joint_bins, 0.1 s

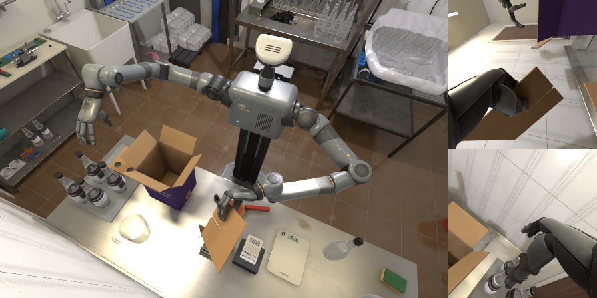R joints -11 88 40 99 98 -71 0, 514 -526 484, 18 10 -98, 98 12 19, 96, tips 17 -13 122, 29 106 123, 6 107 125, -18 107 121. L joints 48 71 -61 122 -28 -19 56, 593 42 390, 88 -17 -44, -8 88 -48, 0, tips 17 -39 123, 24 -53 125, 6 -52 125, -13 -50 121. Torso joints 757. Base. Camera 841 112 1195, -53 -19 -83, -39 92 4

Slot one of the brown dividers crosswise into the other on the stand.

128 128 128 128 128 128 128 255 128 128 128 128 128 128 128 128 128 128 128 128 125 126 127 128 117 125 121 0 128 128 128 128 128 128 128 128 128 128 128 128 128 128 128 128
